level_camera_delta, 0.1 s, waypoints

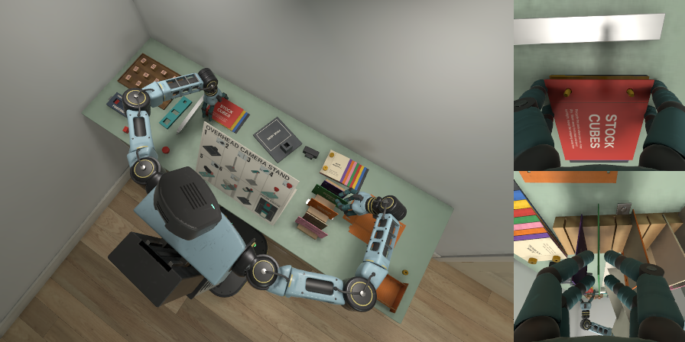R 316 1135 229, -50 82 28, -55 -4 -84, 11, tips 19 -14 131, 19 14 131, -19 14 131, -19 -14 131. L -222 1236 712, -1 100 0, 55 0 83, 112, tips 19 68 130, 19 -69 129, -19 -68 129, -19 68 129. Base. Camera 2009, -2 95 30, 100 2 0

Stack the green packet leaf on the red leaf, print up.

R500501501500500501501t500500500i500500500m500500500r500498500 L499503500499500500494t500496502i500505502m500507502r500494502 B500500500
